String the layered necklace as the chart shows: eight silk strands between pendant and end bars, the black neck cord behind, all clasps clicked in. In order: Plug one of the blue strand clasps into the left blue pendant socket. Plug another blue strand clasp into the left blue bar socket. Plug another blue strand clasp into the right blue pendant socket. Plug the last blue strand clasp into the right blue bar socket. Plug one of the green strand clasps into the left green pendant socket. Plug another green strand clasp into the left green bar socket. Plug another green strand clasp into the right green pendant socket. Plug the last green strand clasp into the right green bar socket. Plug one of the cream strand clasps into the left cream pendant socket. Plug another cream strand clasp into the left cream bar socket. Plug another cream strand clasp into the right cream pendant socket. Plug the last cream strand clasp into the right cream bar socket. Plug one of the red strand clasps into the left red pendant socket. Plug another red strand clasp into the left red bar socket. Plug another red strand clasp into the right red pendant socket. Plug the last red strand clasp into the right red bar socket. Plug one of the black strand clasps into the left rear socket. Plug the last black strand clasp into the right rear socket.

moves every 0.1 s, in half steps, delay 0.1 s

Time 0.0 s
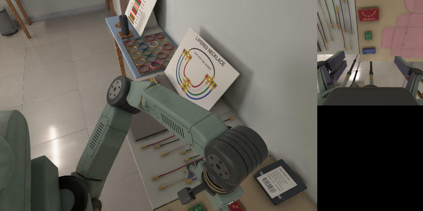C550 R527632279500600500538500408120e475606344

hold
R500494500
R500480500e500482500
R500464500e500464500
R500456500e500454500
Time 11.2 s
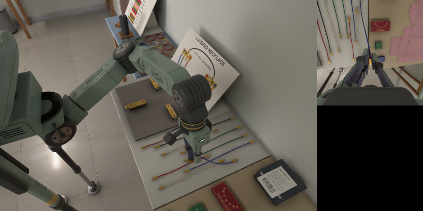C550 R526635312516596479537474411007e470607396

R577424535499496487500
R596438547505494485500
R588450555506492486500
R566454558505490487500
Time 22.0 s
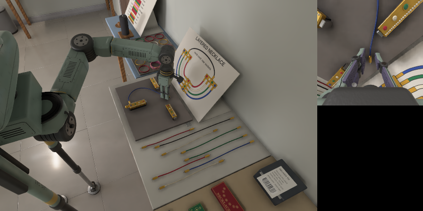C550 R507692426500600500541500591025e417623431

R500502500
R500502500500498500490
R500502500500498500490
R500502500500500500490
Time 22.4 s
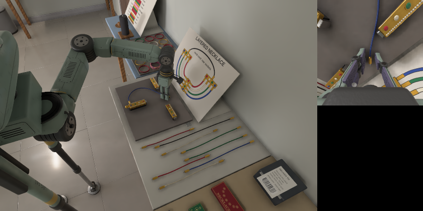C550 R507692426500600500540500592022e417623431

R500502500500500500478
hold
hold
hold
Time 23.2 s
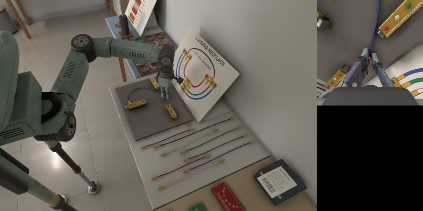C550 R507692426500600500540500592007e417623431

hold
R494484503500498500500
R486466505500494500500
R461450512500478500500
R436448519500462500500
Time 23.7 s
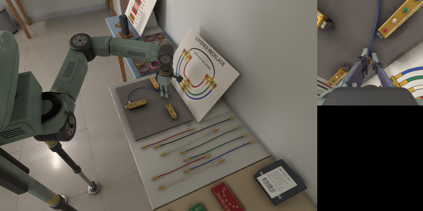C550 R505688427500600500537500593007e413619430

R411458534500448500500
R396476544499440501500
R393494549499440501500
R398504552499444501500
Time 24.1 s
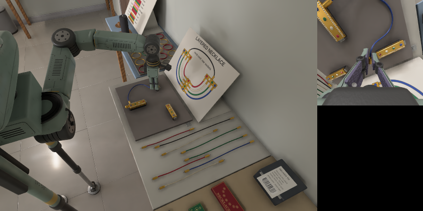C550 R486680434501600500500500600007e393614428

R423516556499450501500
R455526554499458501500
R490532548501472501500
R513530540503484500500
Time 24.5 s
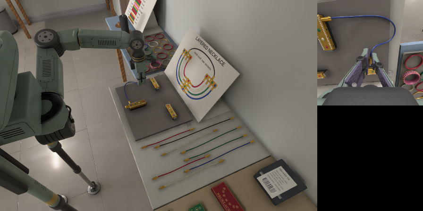C550 R473684445500600499467501594007e385615427

R525520526501492501500
R525512515
R517504506501500499500
hold
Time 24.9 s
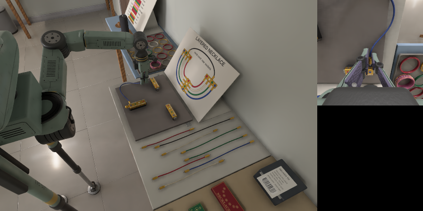C550 R477688450500600500462500592007e390617429

hold
hold
hold
R501500501
R503500503
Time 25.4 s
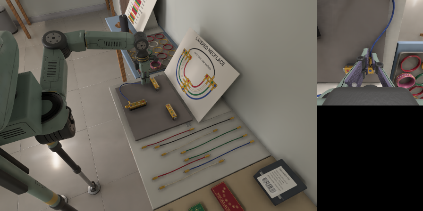C550 R478688450500600500462500592007e390617429

R507500504
R510500505
R511500503
R513500505
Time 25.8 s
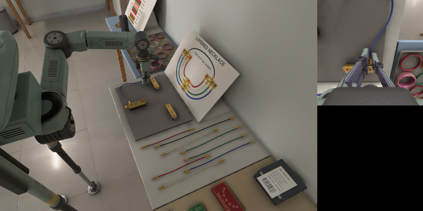C550 R479688451500600500462500592007e392617429

R514500506
R515500508
hold
hold
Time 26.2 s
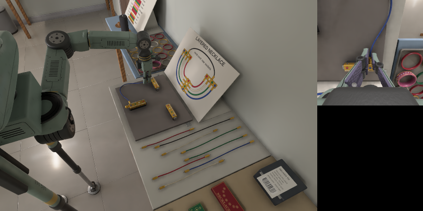C550 R480688452499600500462500593007e394617429

hold
R504500502
R501500501501500499510
R500500500501500499506
R500500500500500500500
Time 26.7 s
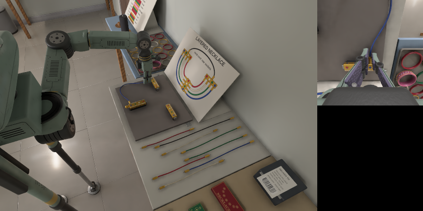C550 R480688452500600500462500593012e393617429

hold
R500498500
R500482497
R502464490
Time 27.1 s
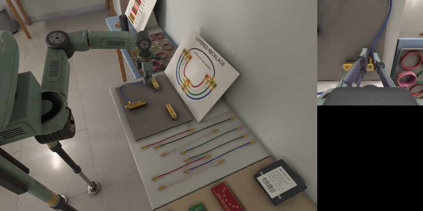C550 R480687451500600500462500593013e393617429

R512458466
R522466438e507484496
R534476408e515506505
R541484387e527506505
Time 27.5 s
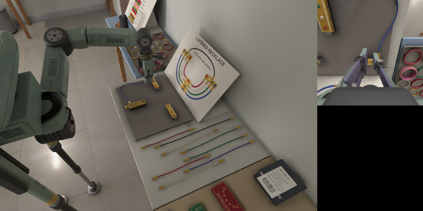C550 R484679440500600500462500593013e395614428

R546492374e538494502
R546496368e551492501
R545500370e559512507
R545500370499498499500e568514505
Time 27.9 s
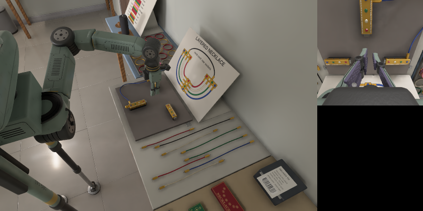C550 R493678413500600501462499593013e405614429

R546500371e576498496
R547500370e588488488
R546500368e594488483
R543500374e601516484
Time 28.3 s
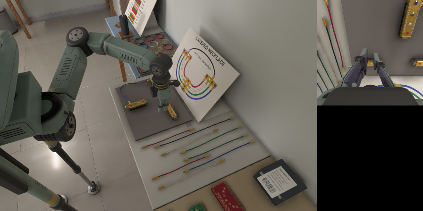C550 R503678386500600501461499592013e422613427

R546500368e608520478
R546502371e609506463
R546500371e609492449
R545500372500498500500e605492442
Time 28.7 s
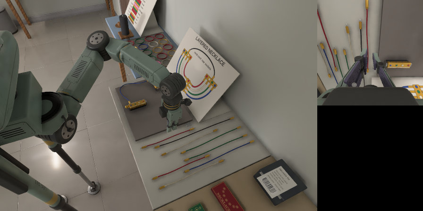C550 R512678359500600501461499592013e445614419

R545504372
R545510372
R541524387
R535538403
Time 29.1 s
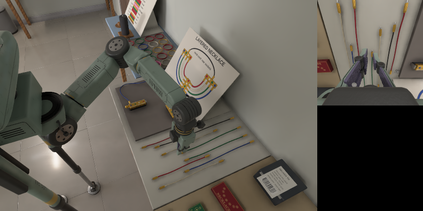C550 R521681333499600501460499592013e466614404

R525538433
R517528457
R508516479
hold
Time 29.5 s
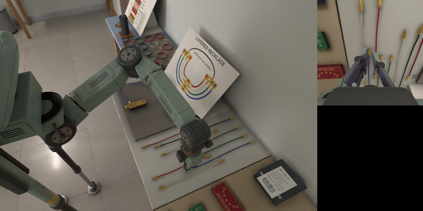C550 R524687323500600501460499592013e474616396

hold
hold
R511512506
R520524509
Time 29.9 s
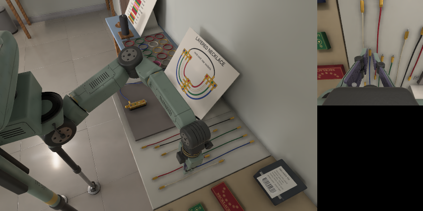C550 R525688323500600501460500592013e474617397

R520534509
R514534506
R506528503499500499500
R501516501
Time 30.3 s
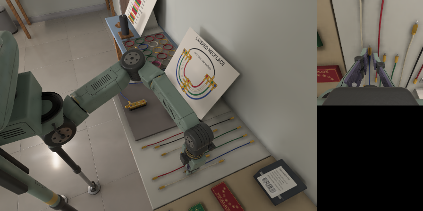C550 R528694324500600500460500592013e475621396

R499508501
hold
hold
R500500500500500500493
R500500500500500500493
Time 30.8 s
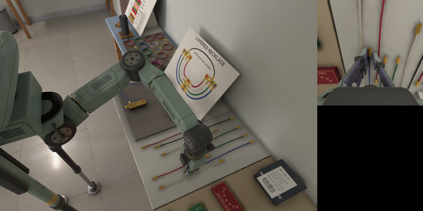C550 R528695324500600500460500592013e475621397

R500500500500500500488
hold
hold
hold
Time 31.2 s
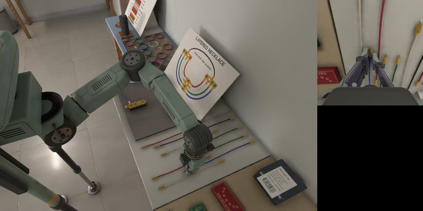C550 R528695324500600500460500592008e475621397

hold
hold
R500480500
R499456499
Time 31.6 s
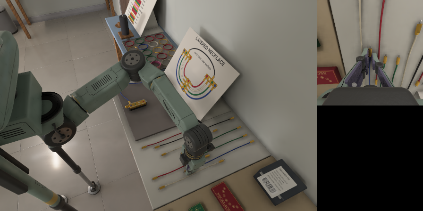C550 R528695324500600500460500592007e475621397

R493420498496500496500
R489398497490500493500
R485378495486500491500e465472527
R483370494486500491500e471492527
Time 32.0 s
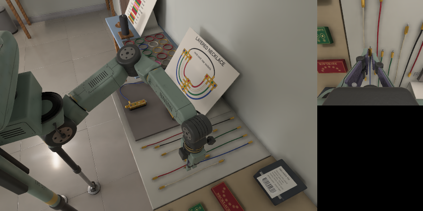C550 R526678324504600495460506592007e469613400

R482364495485500490500e470486523
R482364495485500490500e468470516
R483362494485498490500e476472509
R486370494486498491500e493494504
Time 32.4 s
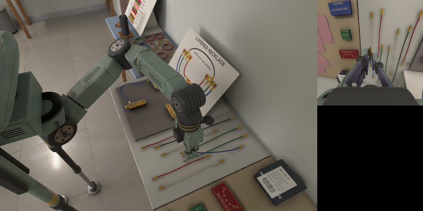C550 R523649323512598485461519590007e463609404

R507386504489500491500e500496497
R534404515490500490500
R569420529496498487500
R591436541502496484500
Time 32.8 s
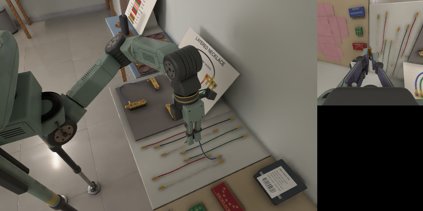C550 R526627325519595477463529588007e463606402

R591450552506498486500
R572454556506500486500
R539452559506504486500
R508448561505508487500
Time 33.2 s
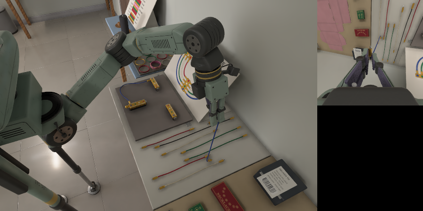C550 R542616335528594480465530589007e464602399

R484444567505512487500
R472444576505514487500
R464460587509518489500
R459476596512522489500
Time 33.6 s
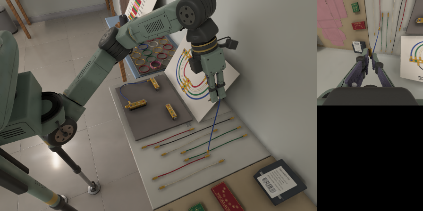C550 R539604350535591480476529593007e455600406

R454490612516526491500
R448498623519528493500
R444500633523532492500
R441502636526534492500
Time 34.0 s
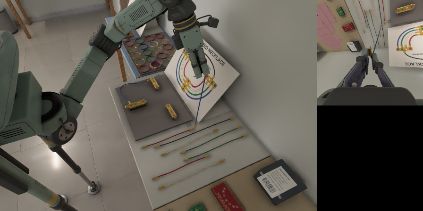C550 R529602374538591484496519598007e442605417

R441502638529534492500
R445502631528532495500e417504529
R451502620527530497500e424496519
R453500610526528498500e437500515
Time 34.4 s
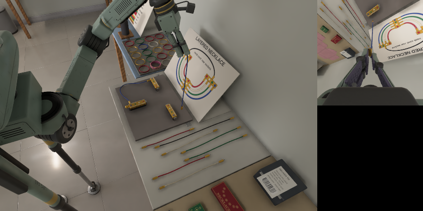C550 R517603402541591492520500598007e426607424

R458504598524526499500e446504513
R460514582523524501500e452502510
R457536562518528505500e440508510
R451560544514532506500e436520514
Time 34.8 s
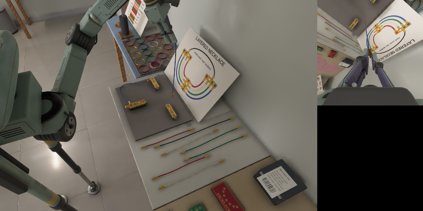C550 R508604421541591499538484591007e414609427

R434566518511534509500e422518511
R418558492508534512500e416516505
R402542469507534513500e408500493
R398530453502532514500e413498489
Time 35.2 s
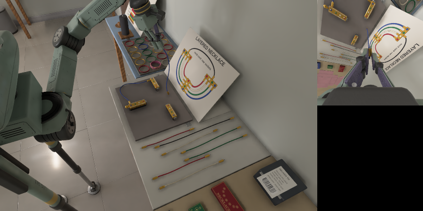C550 R494617423535594498560480577007e397612428

R400524443502530514500e414486479
R414522435502530514500e433490481
R454520428501526513500
R497520421501526513500
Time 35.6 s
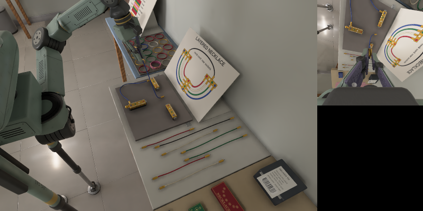C550 R475622411526597495577483562007e383611425

R536522416504526513500
R556526414505526511500
R563544415505522514500
R566566418505516517500e607488503
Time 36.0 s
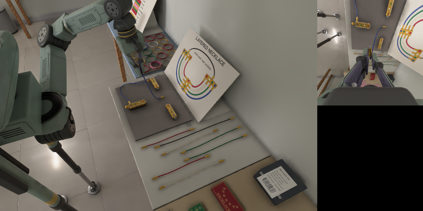C550 R482628394515599494588489547007e399606425

R557584424508512520500e606494499
R542598430509510519500
R503606448507506510500
R463608466501502504500
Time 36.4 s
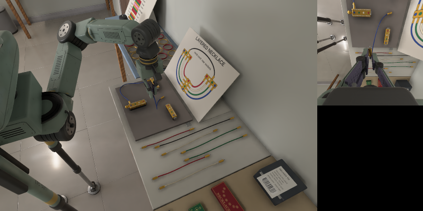C550 R492646379501600499592500538007e416606425

R433608484
R421606498496500498500
R430594516
R441586534e418542509
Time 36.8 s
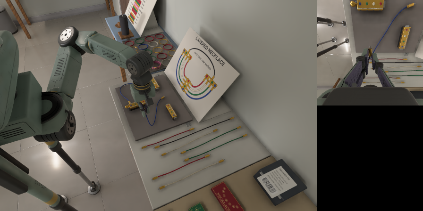C550 R479668376501600499593500538007e403618430

R453576547499500501500e419532502
R463566554e428534499
R472550554e441536498
R479534548500500500500e452526496
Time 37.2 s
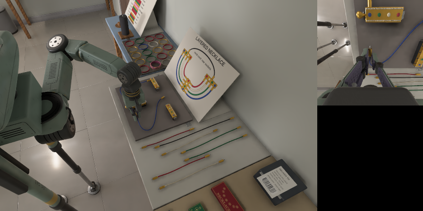C550 R470684386501600497593500538007e389625430

R482522539
R486512529
R492506518
hold
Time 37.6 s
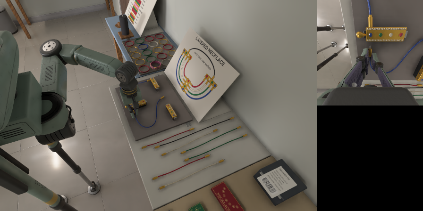C550 R466688393501600497593500538007e382628429

hold
hold
hold
hold
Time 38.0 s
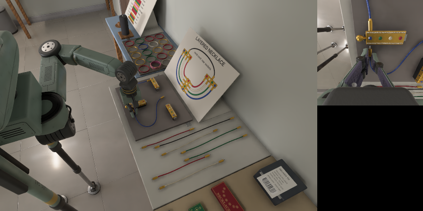C550 R466688394501600497593500538007e382628429

hold
hold
hold
hold
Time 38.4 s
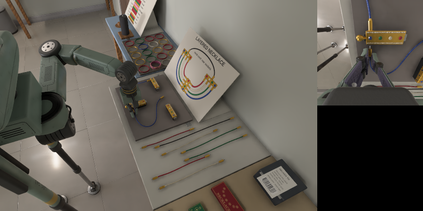C550 R466688394501600497593500538007e382628429

hold
hold
R500498503
R497498506
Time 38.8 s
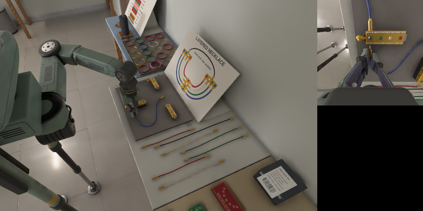C550 R466688394501600497593500538007e382628429

R497500508
R495500510
R495500510
R495500513
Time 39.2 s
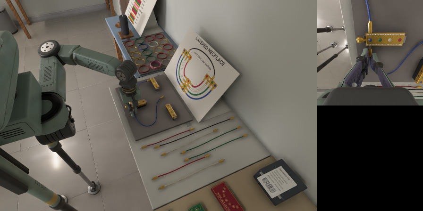C550 R466688395501600497593500538007e380628429

R494500514
R494500517
hold
hold
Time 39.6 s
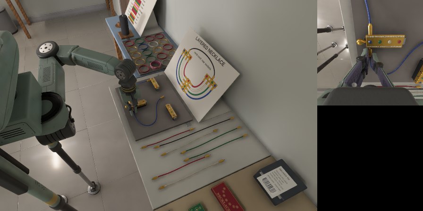C550 R465688397501600496593500538007e379629429

R497500506503498500500
hold
hold
R498500504
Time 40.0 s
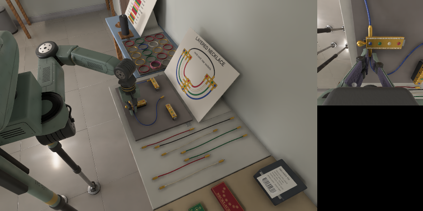C550 R465688397502600496592500538007e379629429

R500500500501500501510
R500500500501500501506
hold
hold
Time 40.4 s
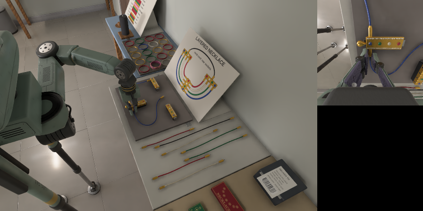C550 R465688397501600497592500538013e379629429

R500498500
R501482501
R507464507500504500503
R528458523500526500500
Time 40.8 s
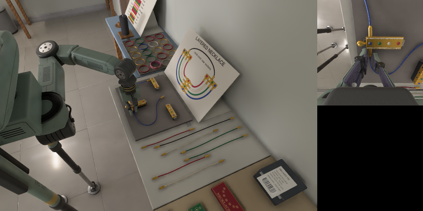C550 R466685397501600497593500538014e380627429

R553464541500550500507
R572478553501568501500
R580488559503578500505
R585496563504582499500
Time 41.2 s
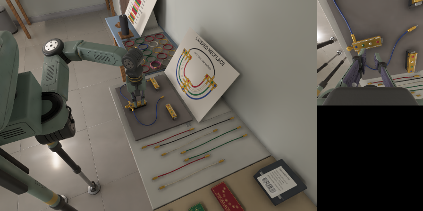C550 R477679406500600497600500501022e393628432

R586504565503582497500
R583516562503580497500
R578526559503578497500
R560526546504562499500
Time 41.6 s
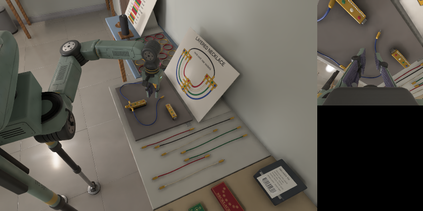C550 R494680418500600498584499446025e408633433

R542520532504542499500
R522512518501524499500
hold
hold
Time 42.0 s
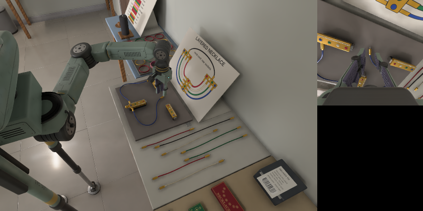C550 R502684424499600499566500425025e413635433

hold
R493514493501498499500
R485526487
R483534485
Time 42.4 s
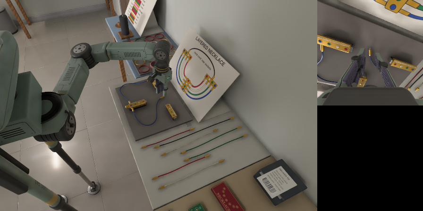C550 R501686423500600500567500425025e411636433

R489532491500498500500
R496528496
R499520499
hold
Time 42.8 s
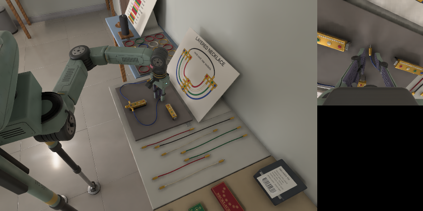C550 R499692422500600500567500426025e410638434

hold
R500502500500500500490
R500502500500500500490
R500502500500500500490
